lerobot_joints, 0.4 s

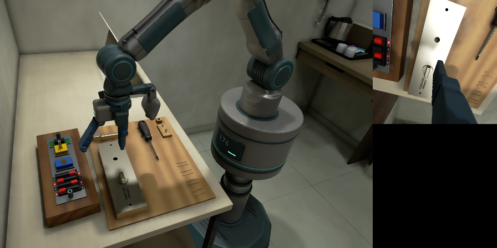R joints 6 34 94 0 51 -81, 613 -61 131, 1 0 -100, -97 25 -1, 90. Torso joints 164. Base. Camera 881 483 658, -56 -58 -59, -77 63 11
{"j1.pos": 5.9, "j2.pos": 34.5, "j3.pos": 93.8, "j4.pos": -0.2, "j5.pos": 51.0, "j6.pos": -81.5, "grip.pos": 100, "t1.pos": 164.1, "forward.pos": 0.0, "left.pos": 0.0, "turn_left.pos": 0.0}

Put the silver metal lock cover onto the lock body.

{"j1.pos": 2.9, "j2.pos": 35.7, "j3.pos": 102.2, "j4.pos": -0.3, "j5.pos": 41.5, "j6.pos": -78.1, "grip.pos": 100, "t1.pos": 164.1, "forward.pos": 0.0, "left.pos": 0.1, "turn_left.pos": 0.0}
